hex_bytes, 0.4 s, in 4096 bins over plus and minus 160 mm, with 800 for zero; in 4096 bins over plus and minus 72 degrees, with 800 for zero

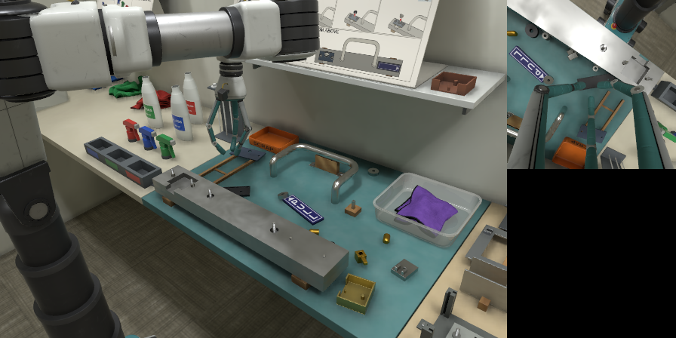R -103 522 962, -10 98 -14, -75 2 66, 28, tips 0 -20 199, 18 10 199, -18 10 199. Base. Camera 672, -4 52 85, 100 8 0

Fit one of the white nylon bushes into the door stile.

8A38049527DF8DE539D72800800800800800800800800800800800800
